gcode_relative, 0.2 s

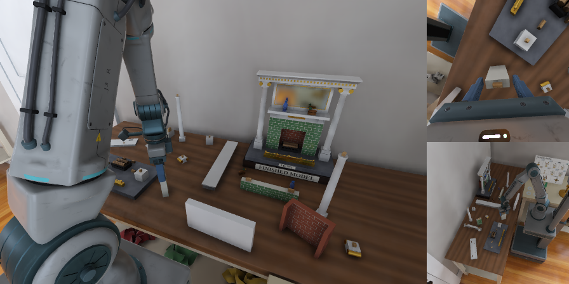R 406 103 95, 0 1 -100, 81 59 0, 66. Base. Camera -16 -258 525, 79 33 -52, 37 -93 -2

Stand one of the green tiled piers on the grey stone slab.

G91 G1 X0.2 Y0.0 Z-15.3
